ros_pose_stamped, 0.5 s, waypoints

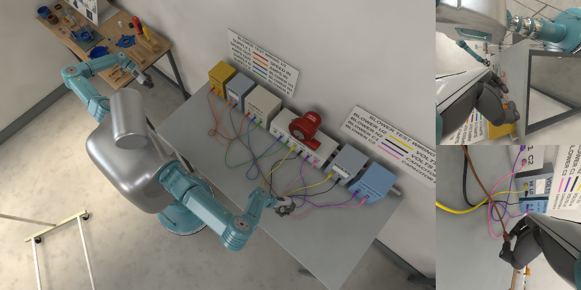R 311 -635 49, -22 -60 -77, 94 -35 0, 1, tips 19 37 106, 18 61 108, 7 45 62. L 380 424 140, 58 -27 -77, 42 91 0, 13, tips 17 -27 107, 17 -67 108, 6 -44 74. Base. Camera 22 -631 1358, 23 35 -91, 68 -72 -11
right_pose: {position: {x: 0.3107, y: -0.6347, z: 0.0490}, orientation: {x: 0.771, y: 0.537, z: -0.281, w: 0.196}}
right_gripper: {position: 0.0010}
right_thumb: {thumb_x: 0.0188, thumb_y: 0.0372, thumb_z: 0.1063}
right_index: {index_x: 0.0180, index_y: 0.0611, index_z: 0.1077}
right_middle: {middle_x: 0.0066, middle_y: 0.0452, middle_z: 0.0624}
left_pose: {position: {x: 0.3798, y: 0.4241, z: 0.1397}, orientation: {x: 0.203, y: 0.919, z: -0.073, w: 0.331}}
left_gripper: {position: 0.0130}
left_thumb: {thumb_x: 0.0173, thumb_y: -0.0272, thumb_z: 0.1066}
left_index: {index_x: 0.0172, index_y: -0.0667, index_z: 0.1079}
left_middle: {middle_x: 0.0064, middle_y: -0.0437, middle_z: 0.0743}
base: {forward: 0.0000, left: 0.0000, turn_left: 0.000}

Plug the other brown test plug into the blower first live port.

right_pose: {position: {x: 0.3862, y: -0.5066, z: 0.0863}, orientation: {x: 0.597, y: 0.728, z: -0.222, w: 0.253}}
right_gripper: {position: 0.0000}
right_thumb: {thumb_x: 0.0198, thumb_y: 0.0532, thumb_z: 0.0953}
right_index: {index_x: 0.0214, index_y: 0.0452, index_z: 0.0979}
right_middle: {middle_x: 0.0066, middle_y: 0.0453, middle_z: 0.0623}
left_pose: {position: {x: 0.3799, y: 0.4238, z: 0.1397}, orientation: {x: 0.203, y: 0.919, z: -0.073, w: 0.331}}
left_gripper: {position: 0.0132}
left_thumb: {thumb_x: 0.0172, thumb_y: -0.0271, thumb_z: 0.1066}
left_index: {index_x: 0.0171, index_y: -0.0665, index_z: 0.1079}
left_middle: {middle_x: 0.0064, middle_y: -0.0438, middle_z: 0.0744}
